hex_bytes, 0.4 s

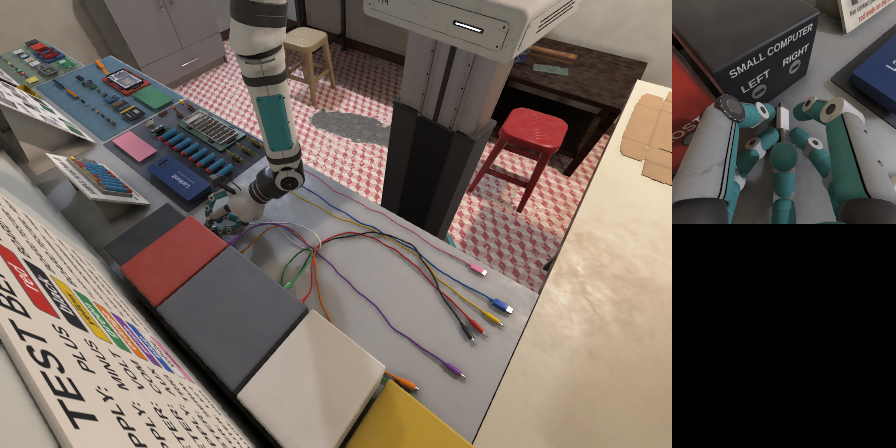R -326 643 490, -81 58 -12, 37 66 66, 27, tips 0 -29 146, 28 -9 147, 8 12 147, 12 -17 93, -13 -4 147. Base. Camera 669, -2 80 60, 100 3 0

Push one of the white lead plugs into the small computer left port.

7B984E8588017E17F5D4A800800800800800800800800800800800800800800800800800800
